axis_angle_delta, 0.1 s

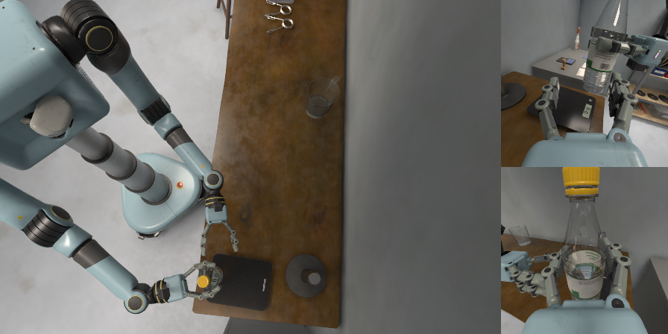R 658 89 254, 41 91 0, 91 -41 -1, 55. L 607 134 193, 85 -53 -2, -53 -84 14, 82. Camera 687 206 1233, -22 16 -96, 64 77 -1

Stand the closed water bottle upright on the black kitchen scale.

right position: 0.0 0.0 0.0; gripper: 5.0
left position: -0.4 -1.5 -0.3; rotation: 0.62 0.10 -0.78 9.6
